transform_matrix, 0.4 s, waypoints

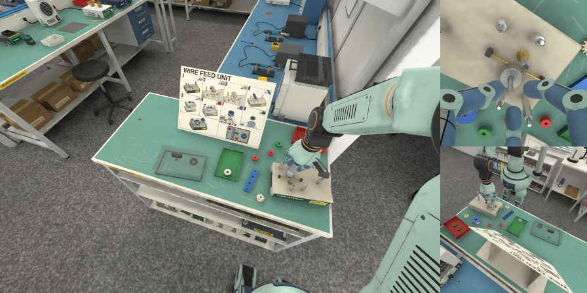R 430 69 933, 0 1 -100, -14 99 1, 25, tips 0 -20 147, 18 10 147, -18 10 146. Base. Camera 41 232 1525, 55 18 -82, 31 -95 0
matrix: -0.991 -0.136 0.003 0.430 -0.136 0.991 0.011 0.069 -0.004 0.010 -1.000 0.933; gripper: 0.025; thumb: 0.000 -0.020 0.147; index: 0.018 0.010 0.147; middle: -0.018 0.010 0.146
base: 0.000 0.000 0.000

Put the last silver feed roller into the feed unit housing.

matrix: -0.991 -0.136 0.001 0.418 -0.136 0.991 0.011 0.141 -0.003 0.010 -1.000 0.962; gripper: 0.028; thumb: 0.000 -0.022 0.147; middle: -0.019 0.011 0.146
